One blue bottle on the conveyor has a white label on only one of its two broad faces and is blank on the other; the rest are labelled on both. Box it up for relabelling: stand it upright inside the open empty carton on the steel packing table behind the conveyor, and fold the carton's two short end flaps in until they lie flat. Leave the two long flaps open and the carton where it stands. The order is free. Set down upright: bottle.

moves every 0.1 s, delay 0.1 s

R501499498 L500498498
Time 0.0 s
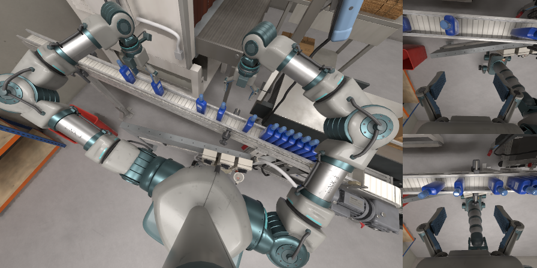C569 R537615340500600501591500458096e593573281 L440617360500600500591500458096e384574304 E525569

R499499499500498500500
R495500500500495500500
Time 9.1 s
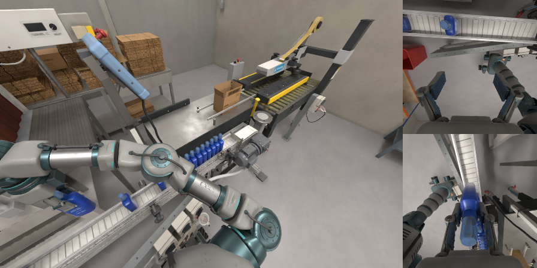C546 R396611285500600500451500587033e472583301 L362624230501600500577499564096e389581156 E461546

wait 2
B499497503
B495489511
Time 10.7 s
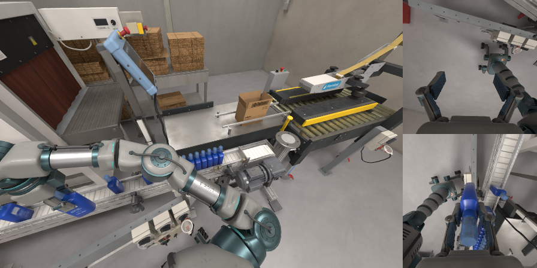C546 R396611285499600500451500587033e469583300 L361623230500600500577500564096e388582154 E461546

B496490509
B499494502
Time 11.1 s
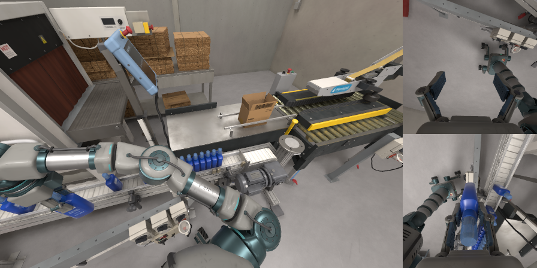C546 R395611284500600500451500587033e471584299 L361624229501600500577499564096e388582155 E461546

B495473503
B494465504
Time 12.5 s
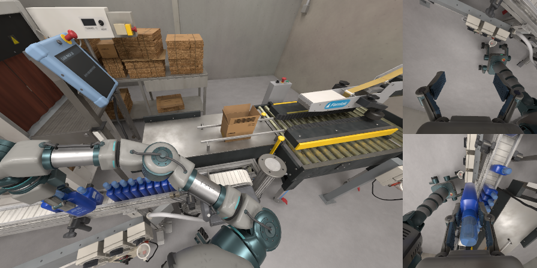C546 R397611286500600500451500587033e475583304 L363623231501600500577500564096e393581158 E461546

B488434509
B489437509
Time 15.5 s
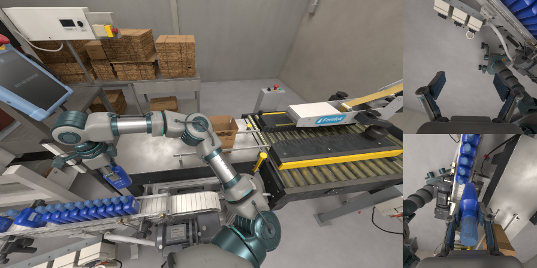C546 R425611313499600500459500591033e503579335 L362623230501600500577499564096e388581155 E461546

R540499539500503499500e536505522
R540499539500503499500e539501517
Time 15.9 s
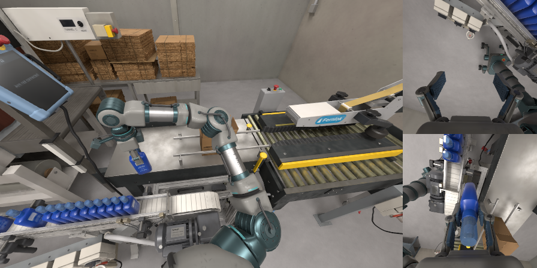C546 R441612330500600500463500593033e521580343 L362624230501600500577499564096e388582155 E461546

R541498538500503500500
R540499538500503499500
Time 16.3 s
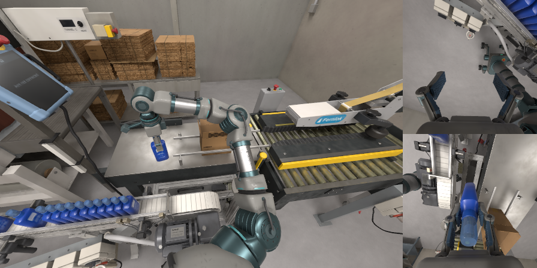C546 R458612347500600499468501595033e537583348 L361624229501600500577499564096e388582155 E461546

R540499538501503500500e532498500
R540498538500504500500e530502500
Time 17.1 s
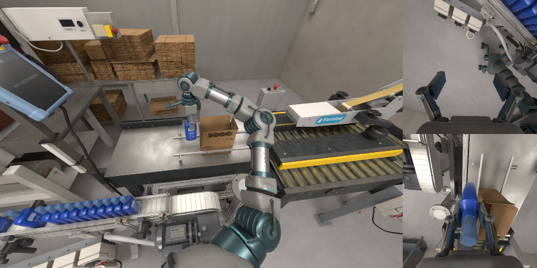C546 R491613380500600499478501597033e560586347 L361624229501600500577499564096e387582154 E461546

R539499538501504500500e509504499
R539499538501504500500e505506501
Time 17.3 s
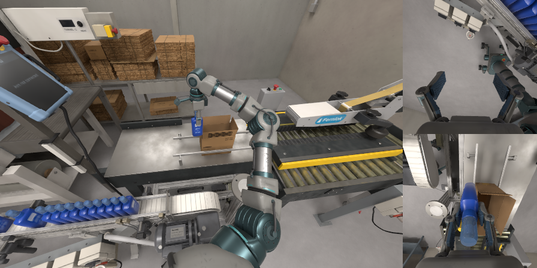C546 R499613389499600499480501598033e562588347 L361624229501600500577500564096e387582154 E461546

R539499539501503500500e501504501
R539499538501503499500e496502502
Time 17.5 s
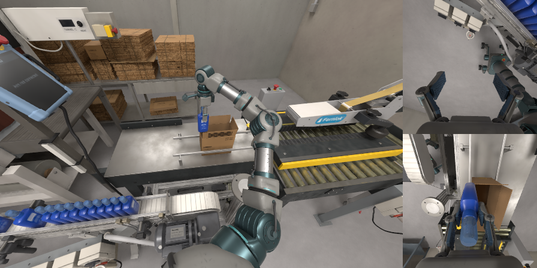C546 R507613397499600499483501598033e563589347 L361623229501600500577500564096e387582154 E461546

R535498534501503499500e492501502
R529498528e490499502
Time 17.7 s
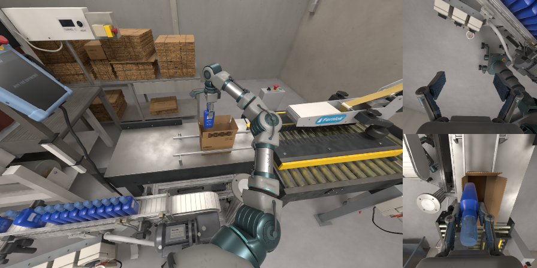C546 R515614405499600499485501599033e562589348 L361623229501600500577500564096e387582154 E461546

R520498520502502499500
R512498512
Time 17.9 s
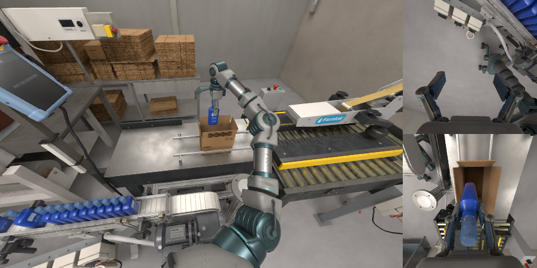C546 R521614411499600499486501599033e560589348 L361624229500600500577500564096e387582154 E461546

R505497504
R501497500500500500500
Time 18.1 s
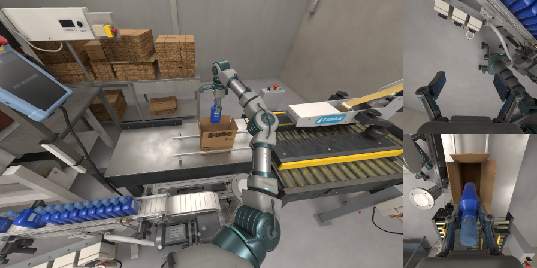C546 R523614413500600500487500599033e560589348 L361624229501600500577500564096e387582154 E461546

R500497498
hold
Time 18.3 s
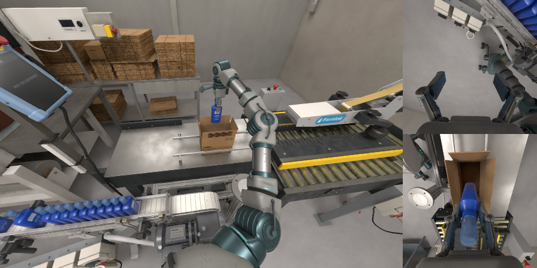C546 R523614414500600499487501599033e559589348 L361624229501600500577500564096e387582154 E461546

R500499498
R499506499
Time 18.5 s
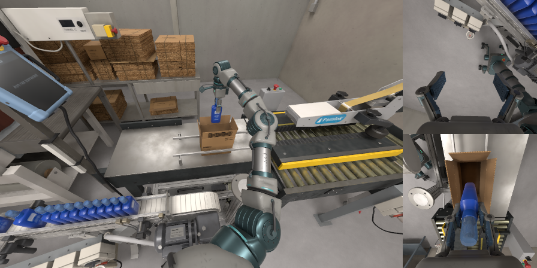C546 R523614413500600500487500599033e560589348 L361624229501600500577500564096e387582154 E461546

R499517499501500500500
R499530499
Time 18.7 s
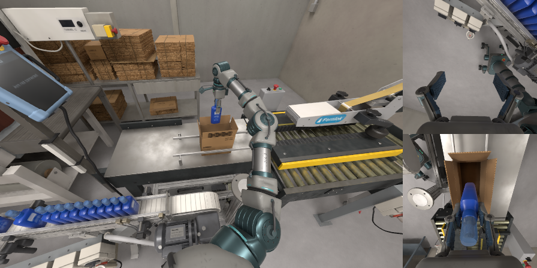C546 R522618414500600500487500599033e561591349 L361624229501600500577500564096e387582154 E461546

R501541499
R501546498e514520502
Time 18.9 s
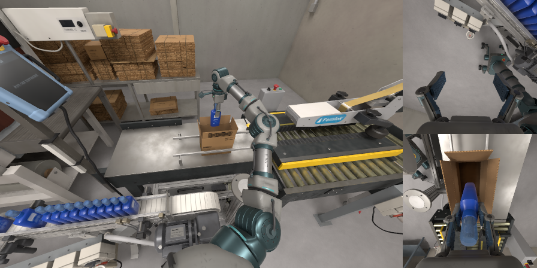C546 R522627414501600501487500599033e565595349 L361624229501600500577500564096e387582154 E461546

R501546498e512518501
R501546498e509518502
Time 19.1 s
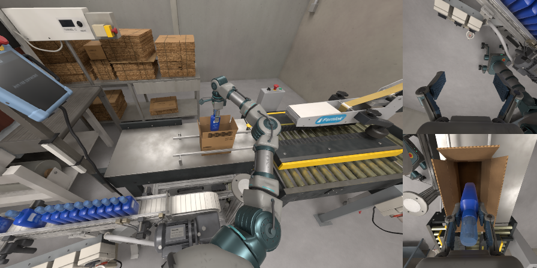C546 R522637414500600500487500599033e568599349 L361623229501600500577500564096e387582154 E461546

R500546498e507518502
R500546498e505517502
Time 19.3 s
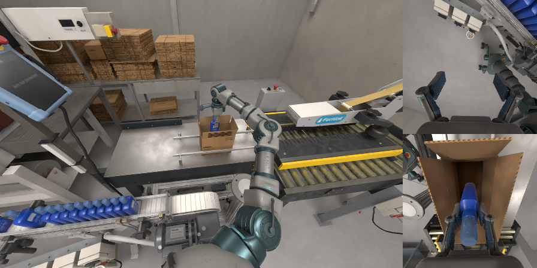C546 R522648414500600500487500599033e570603349 L361623229500600500577500564096e387582154 E461546

R501546498e503516502
R501545499e501515502
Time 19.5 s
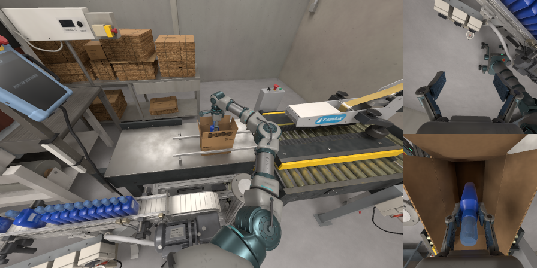C546 R522658414500600500487500599033e571606349 L361624229501600500577500564096e387582154 E461546

R501543498
R500535498
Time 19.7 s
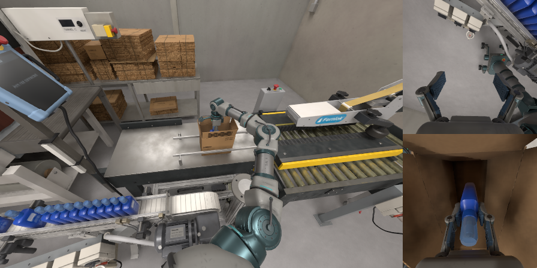C546 R522668414500600500487500599033e572609350 L361623229501600500577500564096e387582154 E461546

R501526498
R500516499
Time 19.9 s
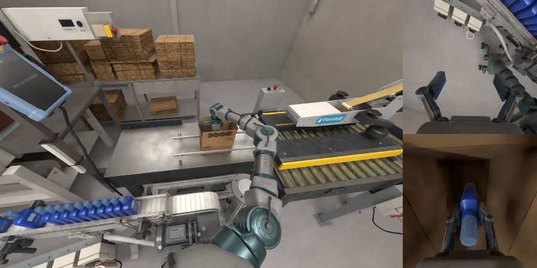C546 R522675413500600500487500599033e572612350 L361623229501600500577500564096e387582154 E461546

R500510499
R500508498
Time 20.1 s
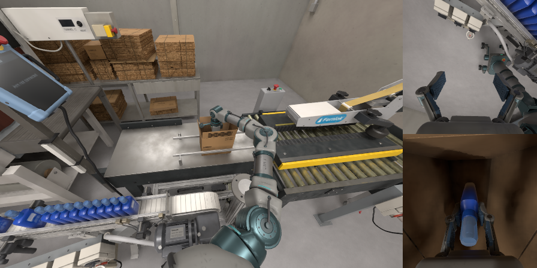C546 R522678414500600500487500599033e571613350 L361623229501600500577500564096e387582154 E461546

R500508498
R500506499
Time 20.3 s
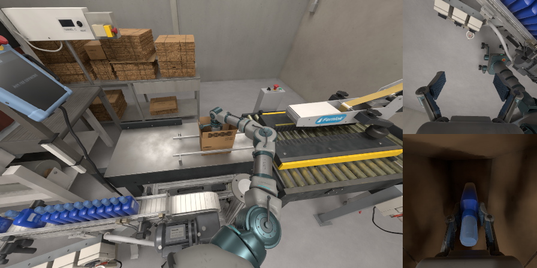C546 R522680414500600500487500599033e571614350 L361623229501600500577500564096e387582154 E461546

R500503499
hold
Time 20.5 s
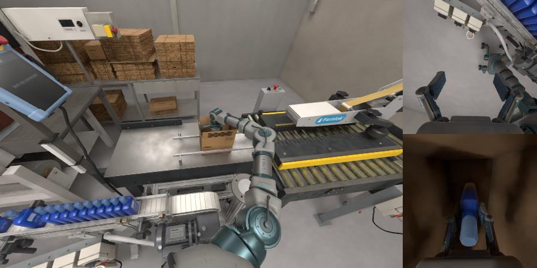C546 R522681414500600500487500599033e571614350 L361623229501600500577500564096e387582154 E461546

hold
R501499498500500501523
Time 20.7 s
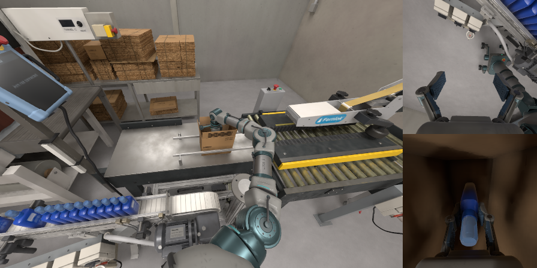C546 R522681414500600501487500599033e571614351 L361623229501600500577500564096e387582154 E461546

hold
R500499499
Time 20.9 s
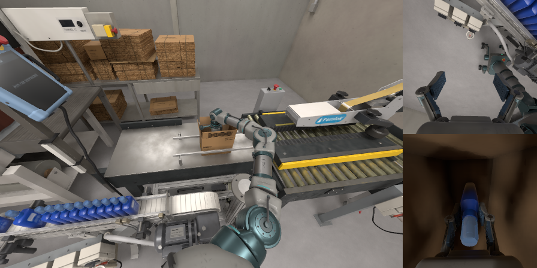C546 R522682414500600500487500599047e572614350 L361623229501600500577500564096e387582154 E461546

hold
R500498499
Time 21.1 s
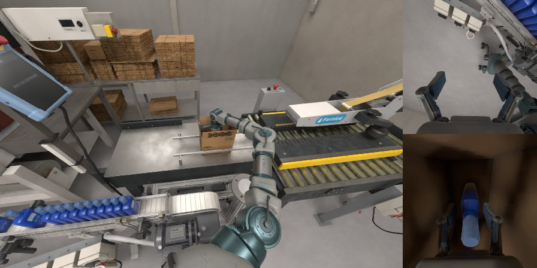C546 R522682414499600500487500599056e571614350 L361623229501600500577500564096e387582154 E461546

hold
R501495499
R501488499
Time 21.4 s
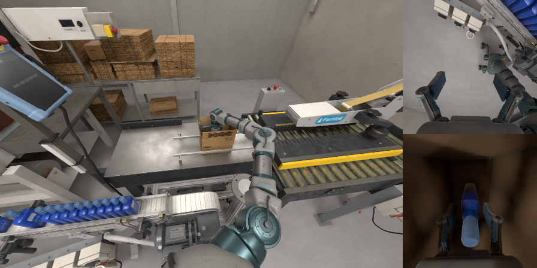C546 R522682414500600500487500599056e572614350 L361623229501600500577500564096e387582154 E461546

R500477499
R500466499e497486500
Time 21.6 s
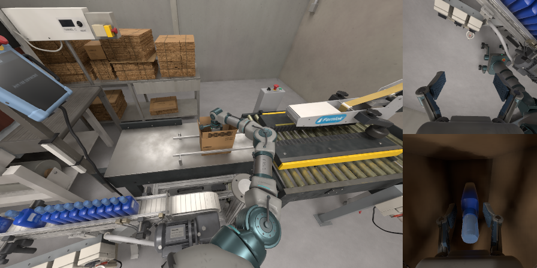C546 R522679414499600500487500599056e572613350 L361623229501600500577500564096e387582154 E461546

R500459498
R500455499
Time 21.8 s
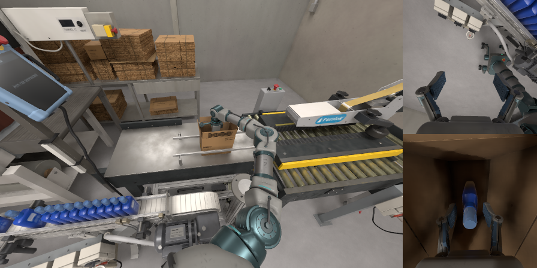C546 R522671414499600501487499599056e572610350 L361624229500600500577500564096e387582154 E461546

R500454499500500499492
R500452499
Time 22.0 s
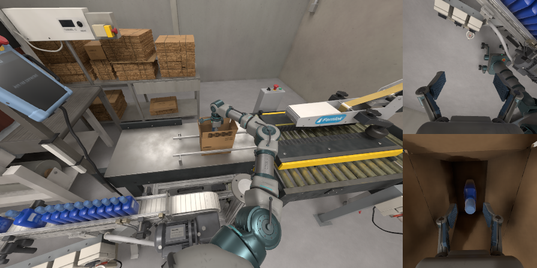C546 R522662414499600501487499599056e572607350 L361624229501600500577500564096e387582154 E461546

R500452499500500500480
R500452499
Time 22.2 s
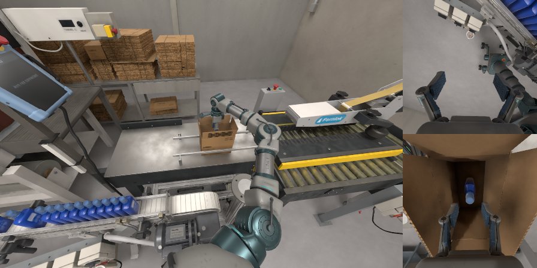C546 R522652414500600501487499599046e571604349 L361624229501600500577500564096e387582154 E461546

R500458499499500499490e487482499
R500470499
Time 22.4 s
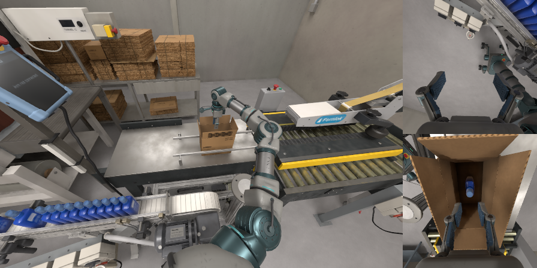C546 R522642414499600501487499599033e569600349 L361624229501600500577500564096e387582154 E461546

R500483499
R501493499500500500500
